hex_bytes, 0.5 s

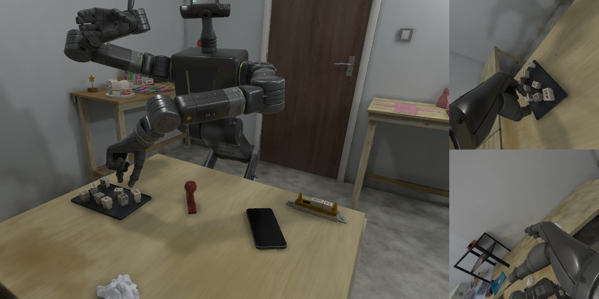R -317 -46 815, 38 13 -92, -92 -3 -39, 96, tips 15 -12 123, 21 106 124, 4 106 125, -13 107 122, -28 104 102. L -253 354 666, -16 96 -24, 85 1 -52, 13, tips 15 -27 124, 15 -66 126, 6 -44 75, -10 -41 66, -22 -40 59. Camera 439, 1 36 93, 100 -3 0

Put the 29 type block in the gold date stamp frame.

7FE8047FF8008008000008008008008008008008008008008008008008008008007F67C587D81E7D88D3DE6800800800800800800800800800800800800800800800
